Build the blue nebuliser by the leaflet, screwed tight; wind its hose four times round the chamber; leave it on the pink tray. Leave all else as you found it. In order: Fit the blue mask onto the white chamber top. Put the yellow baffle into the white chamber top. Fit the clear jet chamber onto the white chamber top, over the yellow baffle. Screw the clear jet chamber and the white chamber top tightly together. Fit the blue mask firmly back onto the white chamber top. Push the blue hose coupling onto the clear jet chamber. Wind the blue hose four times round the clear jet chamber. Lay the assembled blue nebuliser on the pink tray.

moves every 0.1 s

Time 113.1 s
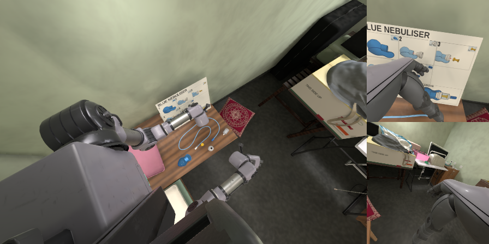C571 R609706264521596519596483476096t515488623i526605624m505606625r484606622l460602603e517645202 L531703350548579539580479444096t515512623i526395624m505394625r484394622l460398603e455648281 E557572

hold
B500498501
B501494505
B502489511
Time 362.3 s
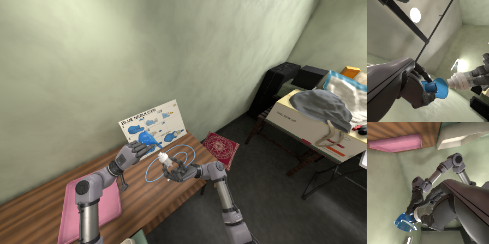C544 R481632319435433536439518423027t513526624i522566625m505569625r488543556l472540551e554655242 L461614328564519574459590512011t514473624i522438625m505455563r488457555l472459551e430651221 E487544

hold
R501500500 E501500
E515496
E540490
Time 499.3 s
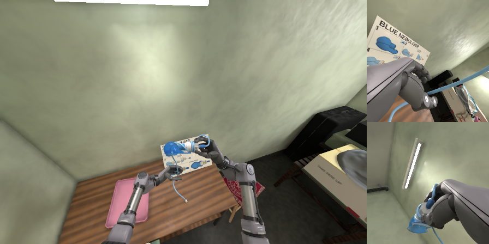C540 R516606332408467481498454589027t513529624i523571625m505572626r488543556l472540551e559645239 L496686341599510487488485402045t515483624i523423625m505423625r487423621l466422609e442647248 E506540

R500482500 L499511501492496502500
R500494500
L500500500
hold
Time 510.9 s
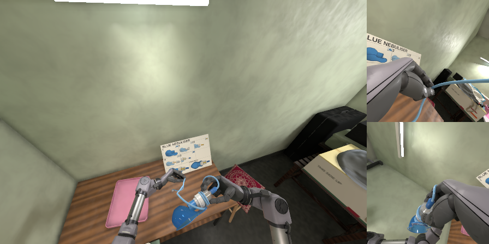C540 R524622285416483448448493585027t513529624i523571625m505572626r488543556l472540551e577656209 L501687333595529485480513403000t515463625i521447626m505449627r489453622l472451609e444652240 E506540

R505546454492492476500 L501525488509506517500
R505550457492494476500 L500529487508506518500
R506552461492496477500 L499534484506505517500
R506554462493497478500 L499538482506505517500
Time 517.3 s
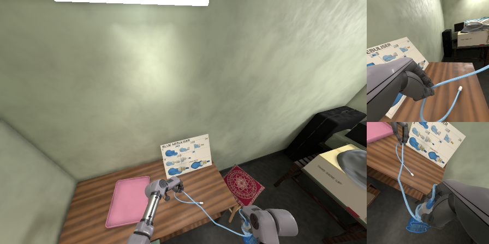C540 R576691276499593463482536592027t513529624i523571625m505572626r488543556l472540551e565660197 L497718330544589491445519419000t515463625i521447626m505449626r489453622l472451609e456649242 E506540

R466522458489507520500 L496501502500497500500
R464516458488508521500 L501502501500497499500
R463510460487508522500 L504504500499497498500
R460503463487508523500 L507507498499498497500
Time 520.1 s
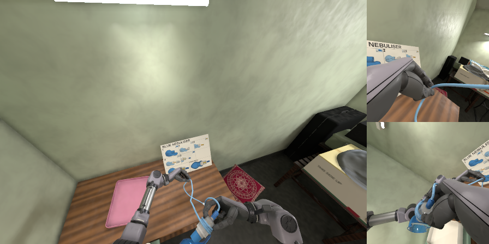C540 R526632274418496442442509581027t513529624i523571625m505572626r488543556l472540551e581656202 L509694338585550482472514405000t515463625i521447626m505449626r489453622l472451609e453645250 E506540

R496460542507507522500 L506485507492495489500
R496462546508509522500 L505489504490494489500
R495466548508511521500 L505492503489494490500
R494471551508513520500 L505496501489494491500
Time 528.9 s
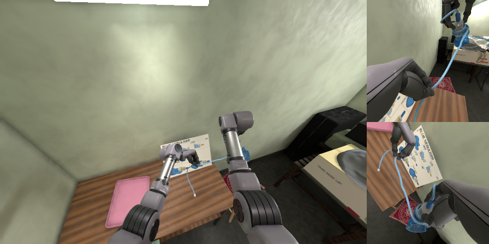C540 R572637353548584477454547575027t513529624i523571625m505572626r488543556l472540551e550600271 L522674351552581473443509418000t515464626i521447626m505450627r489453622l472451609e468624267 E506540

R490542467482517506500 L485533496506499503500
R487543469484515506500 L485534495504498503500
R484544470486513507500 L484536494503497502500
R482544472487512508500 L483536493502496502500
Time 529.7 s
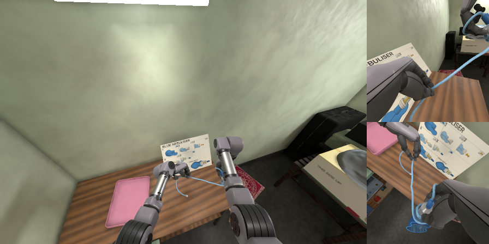C540 R557672327513573433467567566027t513529624i523571625m505572626r488543556l472540551e549614265 L508702346548586485450512414000t515464626i521447626m505450627r489453622l472451609e462635259 E506540

R475542472491510513500 L479532491501493502500
R473541471491511515500 L479529491500493502500
R472537472491512516500 L479527492500493501500
R471534471491514518500 L480524493500494501500
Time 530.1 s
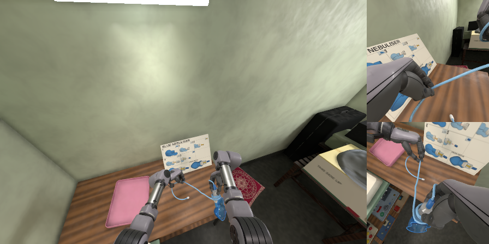C540 R545689314488563424463568563027t513529624i523571625m505572626r488543556l472540551e550624259 L499715343548587490459512410000t515464626i521447626m505450627r489453622l472451609e458640255 E506540

R470530470490515520500 L481523492500494500500
R471525471489515521500 L485518492500495499500
R471519473489515522500 L487515492499495498500
R473512476489515523500 L491511492499495497500
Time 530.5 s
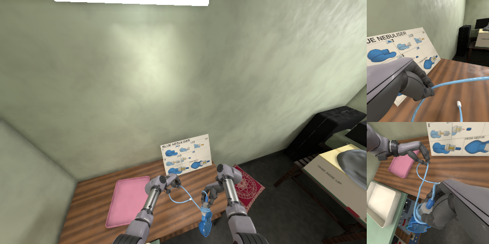C540 R532699302456543421457566561027t513529624i523571625m505572626r488543556l472540551e553635251 L493723340549587493465512407000t515464626i521447626m505450627r489453622l472451609e455643252 E506540

R478506479490515523500 L494508491498496496500
R482500482491515524500 L498503491497497495500
R486495485492514525500 L501498492497498493500
R493487491494513525500 L506493494497499490500
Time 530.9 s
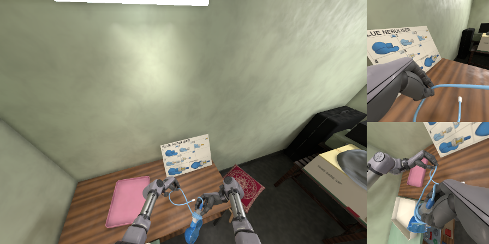C540 R523698295431514429448559562027t513529624i523571625m505572626r488543556l472540551e557643242 L492724336556583492471511405000t515464626i521447626m505450627r489453622l472451609e453646248 E506540

R498479496496513526500 L510487498497500488500
R505469503500512527500 L517476503497501486500
R510461510504512526500 L521467508499501484500
R514454516509510524500 L524461510500501483500
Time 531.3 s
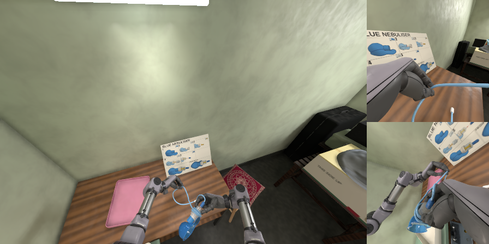C540 R524686296420487441441539571027t513529624i523571625m505572626r488543556l472540551e564647235 L498715336570570489473513405000t515464626i521447626m505450627r489453622l472451609e452646248 E506540

R515452516512509523500 L523458510501501483500
R512455515513508522500 L521461507500502484500
R509461513513507519500 L517467504499502486500
R504468511513507516500 L511474502499501488500
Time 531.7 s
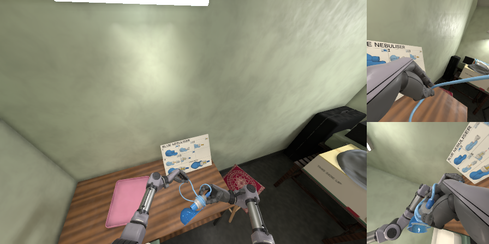C540 R528668302420473446442508581027t513529624i523571625m505572626r488543556l472540551e569646235 L507699339583554488474519405000t515464626i521447626m505450627r489453622l472451609e452645250 E506540

R501475509511506512500 L507482500499501490500
R499486504506503507500 L503491499499500494500
R499494502502501503500
R500499500
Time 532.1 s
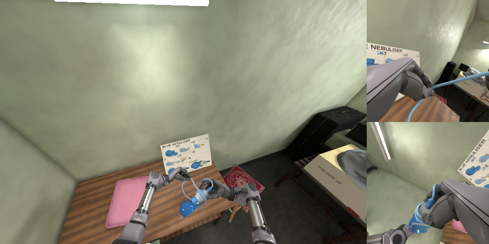C540 R529661304421469447447493584027t513529624i523571625m505572626r488543556l472540551e570646236 L509693339588546487476520405000t515464626i521447626m505450627r489453622l472451609e452646249 E506540

hold
hold
hold
hold
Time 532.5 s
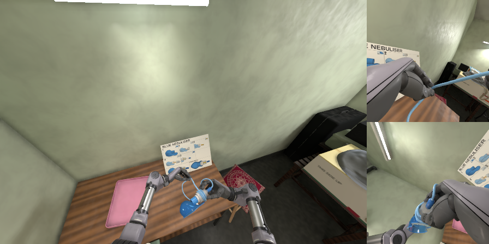C540 R529661304421469448447493584027t513529624i523571625m505572626r488543556l472540551e570646235 L509693339588546487476520405000t515464626i521447626m505450627r489453622l472451609e452645249 E506540

hold
hold
R497492503505503505500 L501494500499500496500
R494484506510506510500 L502489500498500493500
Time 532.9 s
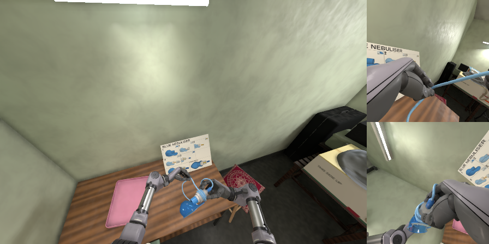C540 R528660304420469448448490585027t513529624i523571625m505572626r488543556l472540551e569646236 L510693339589544487476520405000t515464626i521447626m505450627r489453622l472451609e451645249 E506540

R489478510515510513500 L502486499497500490500
R485478511518512513500 L501486497495500489500
R481478511520515513500 L500487496494499488500
R480481511520517511500 L499489497494498488500
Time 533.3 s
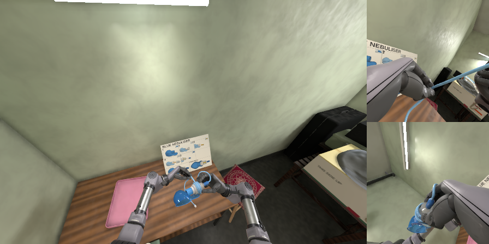C540 R523651309418467453466462586027t513529624i523571625m505572626r488543556l472540551e565645238 L510687338594530485479518404000t515464626i521447626m505450627r489453622l472451609e450646249 E506540

R480483512521519509500 L500490496493498489500
R480484512522519507500 L500491496493499489500
R482485512522520504500 L500490496494499490500
R483487512522520502500 L500490496495500491500
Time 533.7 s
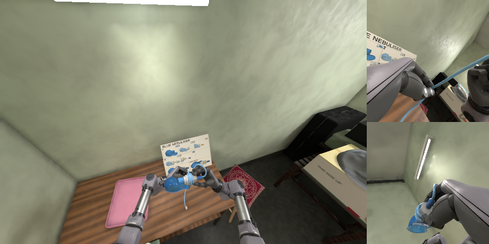C540 R514644314410471466493434575027t513529624i523571625m505572626r488543556l472540551e560644241 L510682337598514485484512402000t515464626i521447626m505450627r489453622l472451609e449648247 E506540

R486488511522520500500 L500490495496500492500
R488488511522519498500 L501491496496501492500
R490489510522519497500 L501490497497501493500
R492490511523519496500 L500490497498502494500
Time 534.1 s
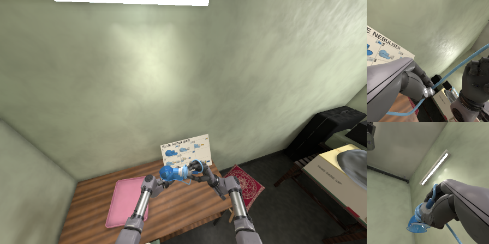C540 R509640319403481485509414550027t513529624i523571625m505572626r488543556l472540551e557642243 L511677335599502484484508402000t515464626i521447626m505450627r489453622l472451609e448649245 E506540

R494491511523519495500 L499489496499502496500
R496490511523518494500 L498489496500503497500
R499491510521516494500 L499489497501503497500
R502491510519514494500 L499489498501503498500
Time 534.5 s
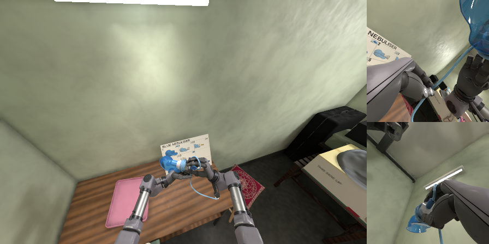C540 R507637325401490505511402518027t513529624i523571625m505572626r488543556l472540551e557639246 L510673334598497480481508402000t515464626i521447626m505450627r489453622l472451609e447649244 E506540

R504492510517512495500 L500489498502503498500
R505493508514509496500 L501490497502503499500
R504496505508505497500
hold
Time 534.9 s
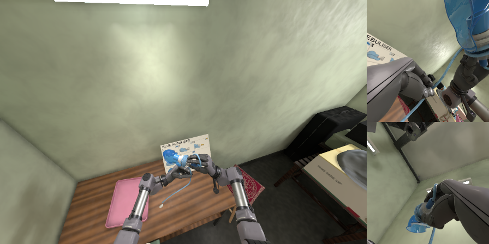C540 R509634328402494517506400498027t513529624i523571625m505572626r488543556l472540551e559637248 L510669333597496477477511403000t515464626i521447626m505450627r489453622l472451609e447649244 E506540

L500500500
hold
hold
hold
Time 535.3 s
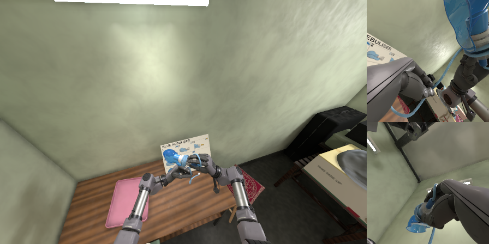C540 R509634328402494517505400498027t513529624i523571625m505572626r488543556l472540551e559637248 L510669333597496477477511403000t515464626i521447626m505450627r489453622l472451609e447649244 E506540

hold
hold
R500499499
hold
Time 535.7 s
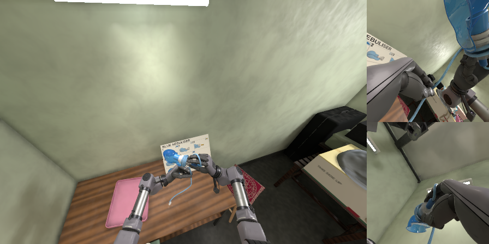C540 R509634328402494517505400498027t513529624i523571625m505572626r488543556l472540551e559637248 L510669333597496477477511403000t515464626i521447626m505450627r489453622l472451609e447649244 E506540

R500500500
hold
hold
hold
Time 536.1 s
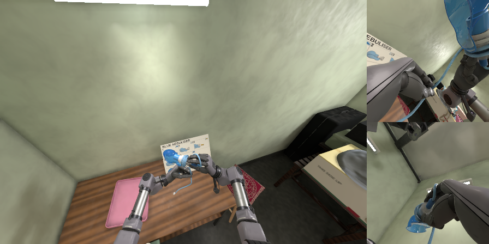C540 R509634328402494517505400498027t513529624i523571625m505572626r488543556l472540551e559637248 L510669333597496477477511403000t515464626i521447626m505450627r489453622l472451609e447649244 E506540

hold
Lt501488497
Lt501489497i499507498m500504498
L500502499500498500500t501490497i499506498
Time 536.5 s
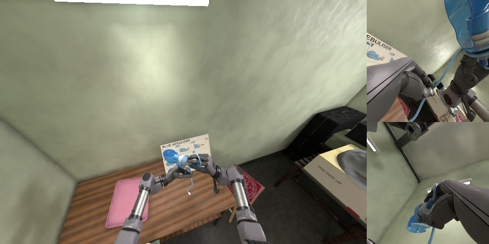C540 R509634328402494517505400498027t513529624i523571625m505572626r488543556l472540551e559637248 L510669333597496477477511403001t515464626i521447626m505450627r489453622l472451609e447649244 E506540

L500504499500495500500t501491498
L501509497499492501500
L502514496498489501500t500492498
L502518494498487501500i500505498
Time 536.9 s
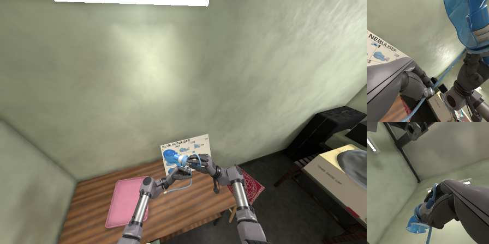C540 R509634328402495517505400498027t514529624i523571625m505571626r488543556l472540551e559637248 L511672332599497487487510401001t515464626i521447626m505450627r489453622l472451609e448652238 E506540

L502520494498487502500
L502521494498487502500
L503522494498486502500t500493498m500504498
L503522493498486502500
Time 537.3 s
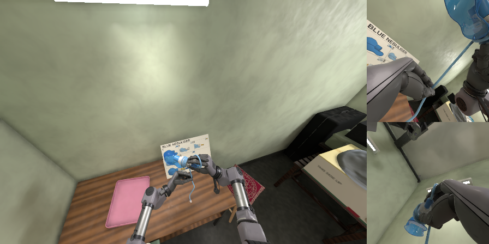C540 R509635328402495517505400499027t519527625i523571625m505567625r488543556l472540551e559638248 L511679331600498505506507400001t516464626i521446626m505449627r489453622l472451609e452656229 E506540

L503523493497487503500
Rt501547476i498476492m500479490 L503523494497488503500
L503522494498488502500r500499500
L503521493498489502500t496500499i500501500m500497499r499493501l499494501
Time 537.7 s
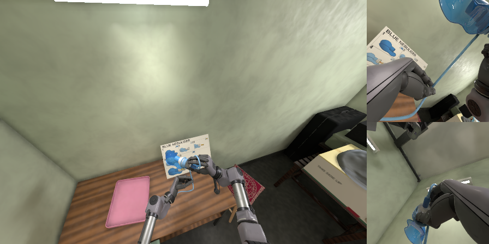C540 R509636328402496517504400499025t526525625i522568625m505563625r488543556l472540551e559638248 L512685330597501523523505403000t519462625i521445627m505450627r489453622l472451609e456658222 E506540

Rt496550475i498477492m500482490 L503520493498491502500t496511499i501489500m500485499r499484501l496482501
L502518495498493502500t495518499i502484499m500480500r498473502l494474500
L501510498499493501500t497517500i502482499m500486499r498481500l496481499
L500506497499494501500t499510500i501489499m500489499r499492498l498492499
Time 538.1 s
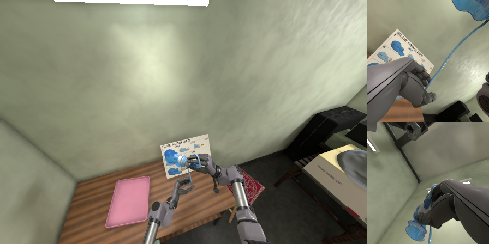C540 R509634328402494517505400498026t520527625i522569625m505567625r488543556l472540551e559637248 L513691329594503534534503406031t515477625i522430626m505432626r487429623l467428610e458658218 E506540

L497505496499496501500r500496498l499497499
L491501495499497501500
L484497493500498500500
L479494490
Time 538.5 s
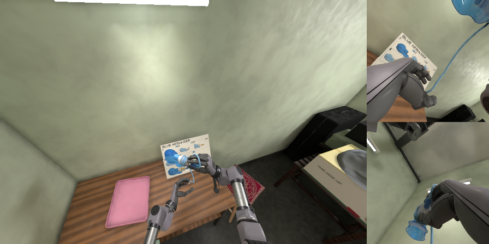C540 R509634328402494517505400498026t520527625i522569625m505567626r488543556l472540551e559637248 L510692327592505538538503408040t515481625i523426626m505426625r487425621l466425609e457659213 E506540

L475492489500499500500
L473490488
L474490489
L483493493
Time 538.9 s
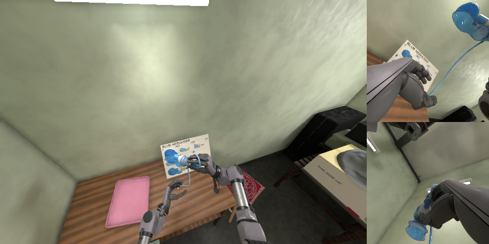C540 R509634328402494517505400498026t520527625i522569625m505567626r488543556l472540551e559637248 L499688322592505539539503408040t515481625i523426626m505426625r487425621l466425609e453661205 E506540

L494497498
hold
hold
hold
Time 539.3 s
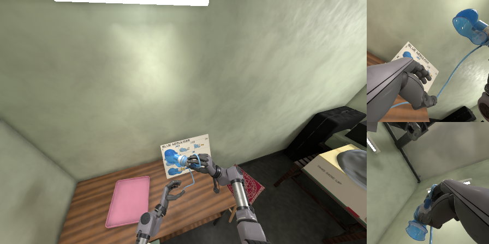C540 R509634328402494517505400498026t520527625i522569625m505567626r488543556l472540551e559637248 L497688322592505539539503408040t515481625i523426626m505426625r487425621l466425609e452661204 E506540

hold
hold
hold
hold
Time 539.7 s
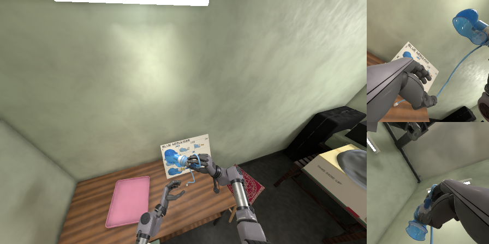C540 R509634328402494517505400498026t520527625i522569625m505567626r488543556l472540551e559637248 L497688322592505539539503408040t515481625i523426626m505426625r487425621l466425609e452661204 E506540

hold
hold
hold
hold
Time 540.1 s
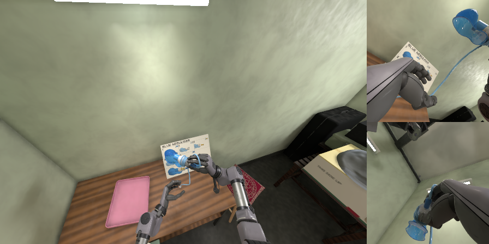C540 R509634328402494517505400498026t520527625i522569625m505567626r488543556l472540551e559637248 L497688322592505539539503408040t515481625i523426626m505426625r487425621l466425609e452661204 E506540

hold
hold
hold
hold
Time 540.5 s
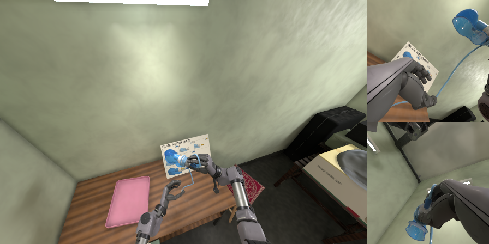C540 R509634328402494517505400498026t520527625i522569625m505567626r488543556l472540551e559637248 L497688322592505539539503408040t515481625i523426626m505426625r487425621l466425609e452661204 E506540

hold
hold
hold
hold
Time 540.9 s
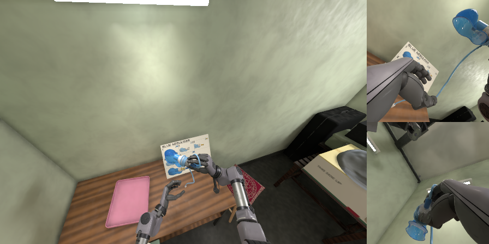C540 R509634328402494517505400498026t520527625i522569625m505567626r488543556l472540551e559637248 L497688322592505539539503408040t515481625i523426626m505426625r487425621l466425609e452661204 E506540

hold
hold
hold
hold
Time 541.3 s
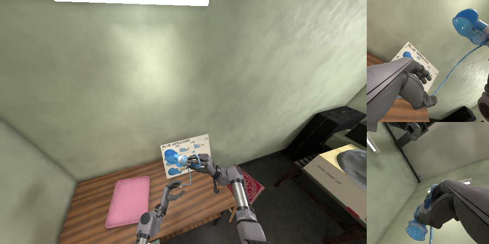C540 R509634328402494517505400498026t520527625i522569625m505567626r488543556l472540551e559637248 L497688322592505539539503408040t515481625i523426626m505426625r487425621l466425609e452661204 E506540

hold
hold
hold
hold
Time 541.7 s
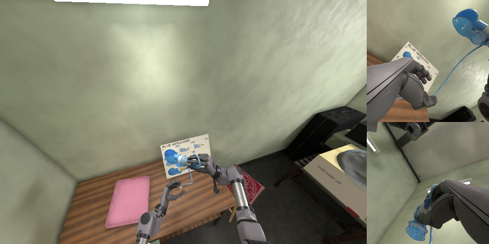C540 R509634328402494517505400498026t520527625i522569625m505567626r488543556l472540551e559637248 L497688322592505539539503408040t515481625i523426626m505426625r487425621l466425609e452661204 E506540

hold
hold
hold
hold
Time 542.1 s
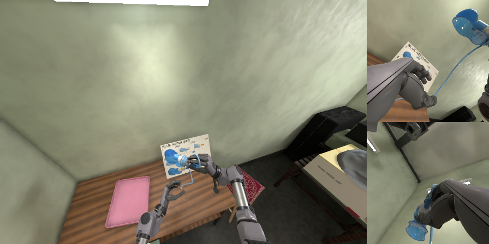C540 R509634328402494517505400498026t520527625i522569625m505567626r488543556l472540551e559637248 L497688322592505539539503408040t515481625i523426626m505426625r487425621l466425609e452661204 E506540

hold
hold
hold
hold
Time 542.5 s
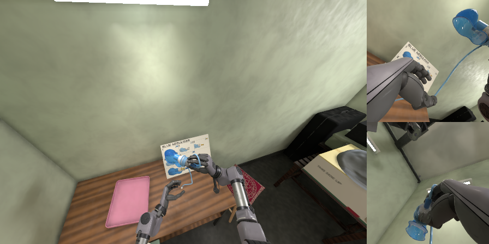C540 R509634328402494517505400498026t520527625i522569625m505567626r488543556l472540551e559637248 L497688322592505539539503408040t515481625i523426626m505426625r487425621l466425609e452661204 E506540

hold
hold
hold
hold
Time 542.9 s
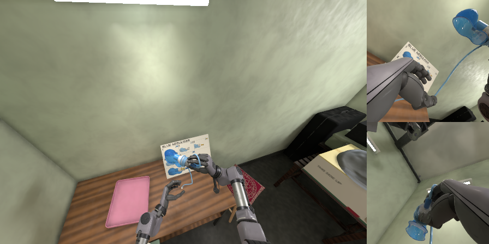C540 R509634328402494517505400498026t520527625i522569625m505567626r488543556l472540551e559637248 L497688322592505539539503408040t515481625i523426626m505426625r487425621l466425609e452661204 E506540

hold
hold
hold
Lt500503501i500495501m500498501r500501500
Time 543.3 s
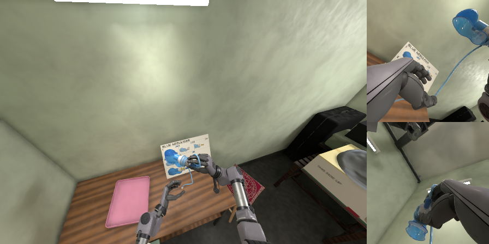C540 R509634328402494517505400498026t520527625i522569625m505567626r488543556l472540551e559637248 L497688322592505539539503408041t515481625i523426626m505426625r487425621l466425609e452661204 E506540

Lt500512502i501485502m500490502r501512495l501507499
Lt500523500i502477500m500479501r502527479l505526490
Lt501526497i502478498m500473499r502531459l507535473
Lt501519496i502485497m500478498r501521457l505529459
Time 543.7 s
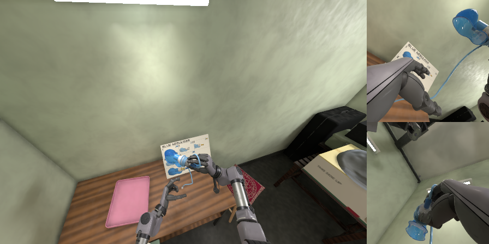C540 R509634328402494517505400498026t520527625i522569625m505567626r488543556l472540551e559637248 L497688322592505539539503408090t515506624i525401626m505401626r489457589l472457590e452661204 E506540

Lt500510498i501491498r500507469l502512464
Ll500502481
Lr500500494l500499492
Ll500499496
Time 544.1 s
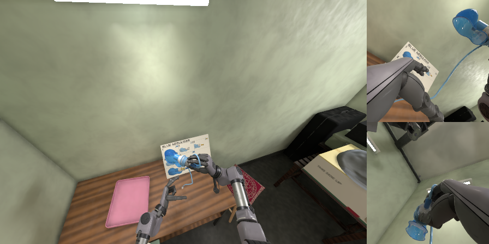C540 R509634328402494517505400498026t520527625i522569625m505567626r488543556l472540551e559637248 L497688322592505539539503408096t515512623i526394624m505394625r489460567l473463561e452661204 E506540

hold
hold
L494481485505507502500t500492501i499506501m500504500
L488462471510514505500t500491501i499508501m500508500
L483452463512518508500t500492501i499507501m500506500
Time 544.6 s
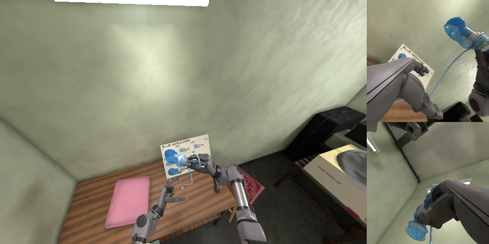C540 R509634328402494517505400498026t519527625i522569625m505567626r488543556l472540551e559637248 L495681316595505531530510405092t515506624i525400625m505398625r489460567l473462559e448662199 E506540

L485450465511518508500t500496500i500505500m500506500
L487446469511519509500i500501500m500501500r500500499
R500500499 L488444472511520511500t500498500m500501500
R497504497502502500500 L489441478510520513500t500500501i500501500m500502500
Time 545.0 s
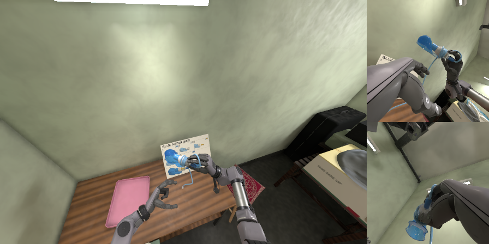C540 R509634328402494517505400498026t519527625i522569625m505567626r488543556l472540551e559637248 L490660302598516508503526404084t515501624i525404626m505402625r489460566l473462559e435661194 E506540

R494508494503503500500 L490438484510520515500t500501500i500501500m500503500
R492510492504503499500 L491439494509519518500
R493510492504503499500 L492440505508518520500
R493509493504503499500 L494447520506516523500
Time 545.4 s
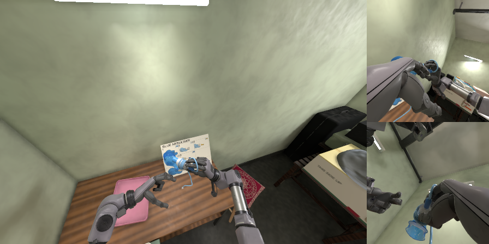C540 R506638325402495521504400493026t519527625i522569625m505567626r488543556l472540551e557641245 L485636298590541486470535411083t515502624i525405626m505405625r489460566l473462559e421658209 E506540

R493510493503503499500 L496458533505514525500t500499500
R493510492503503498500 L498472546504511526500
R493510492504503498500 L499488554502508525500
R493510491504503499500 L502504557501505523500
